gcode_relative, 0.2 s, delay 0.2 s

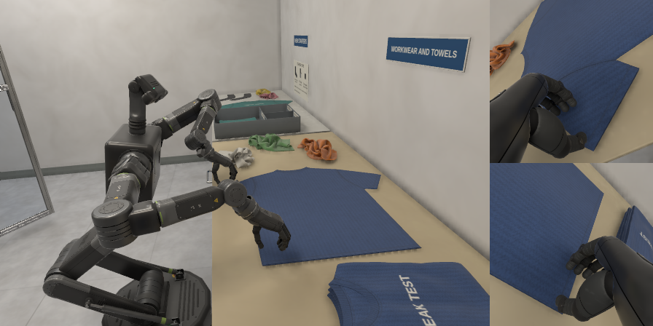R 493 -459 854, 0 0 -100, 100 0 0, 41, tips 15 19 124, 21 75 125, 4 75 125, -12 76 122, -28 78 109. L 384 31 854, 0 0 -100, -100 0 0, 41, tips 15 -19 124, 21 -75 125, 4 -75 125, -12 -76 122, -27 -78 109. Base. Camera 355 -1276 1458, 9 92 -37, 99 -12 -6

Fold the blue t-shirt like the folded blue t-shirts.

T1 G91 G1 X1.4 Y-1.1 Z-13.6 A0.0 B0.0 C0.0 S41.5
T2 G91 G1 X-2.5 Y1.9 Z-13.9 A0.0 B0.0 C0.0 S41.1
